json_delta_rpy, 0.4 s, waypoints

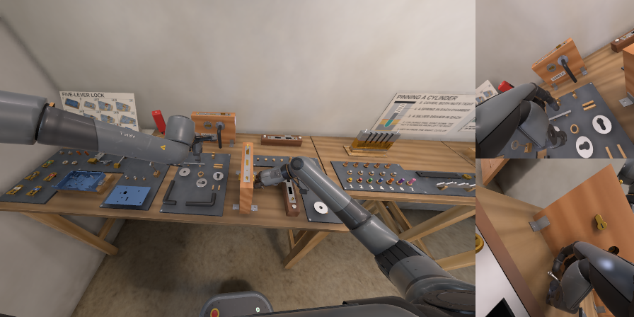R 555 -150 -5, 34 22 -91, -11 98 19, 7, tips 17 30 108, 25 63 109, 6 43 75, -13 40 67. L 608 120 164, 0 0 -100, -99 -12 0, 25, tips 17 -18 123, 26 -75 125, 6 -44 74, -13 -40 67. Base. Camera 131 -6 612, 70 -5 -71, -7 -100 0

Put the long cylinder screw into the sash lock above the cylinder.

{"right": {"position": {"x": 0.6, "y": 0.7, "z": -3.6}, "rotation": {"roll": 0.1, "pitch": 0.0, "yaw": 0.0}, "thumb": {"thumb_x": 0.1, "thumb_y": -0.2, "thumb_z": 0.3}, "index": {"index_x": -0.2, "index_y": -0.1, "index_z": 0.0}, "middle": {"middle_x": 0.0, "middle_y": 0.0, "middle_z": 0.1}, "ring": {"ring_x": 0.0, "ring_y": 0.0, "ring_z": -0.7}}, "left": {"position": {"x": 0.4, "y": 0.0, "z": -0.3}, "grip": 0.27, "thumb": {"thumb_x": 0.1, "thumb_y": -0.2, "thumb_z": 0.0}, "index": {"index_x": -0.1, "index_y": 0.1, "index_z": 0.0}, "middle": {"middle_x": 0.0, "middle_y": 0.0, "middle_z": 0.1}, "ring": {"ring_x": -0.1, "ring_y": 0.0, "ring_z": 0.1}}}
